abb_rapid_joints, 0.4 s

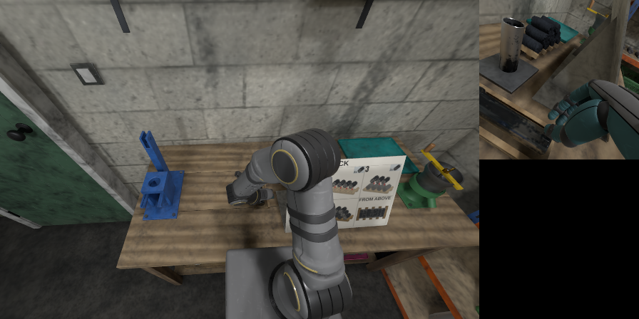R joints -11 29 20 133 107 -55 9, 390 42 81, 37 0 -93, 1 -100 0, 8, tips 13 31 104, 18 50 106, 3 52 107. Torso joints 573. Base. Head -3 50. Camera 16 155 761, 64 -3 -77, -5 -100 0
MoveAbsJ [-10.7,28.9,19.9,132.6,106.6,-54.7,8.8], vmax, fine, tool0;
g_MoveTo 8.0;
Set_thumb [13.4,30.7,103.8];
Set_index [18.3,50.3,105.9];
Set_middle [3.0,52.4,106.5];
Set_torso [573.2];
Set_base [0.0,0.0,0.0];
Set_head [-2.9,49.9];

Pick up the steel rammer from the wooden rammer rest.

MoveAbsJ [-10.6,30.1,19.6,131.6,106.4,-54.5,8.0], vmax, fine, tool0;
g_MoveTo 19.8;
Set_thumb [12.4,20.6,105.0];
Set_index [17.3,57.7,105.9];
Set_middle [3.0,57.9,105.5];
Set_base [0.0,0.2,0.0];
Set_head [-2.8,49.9];
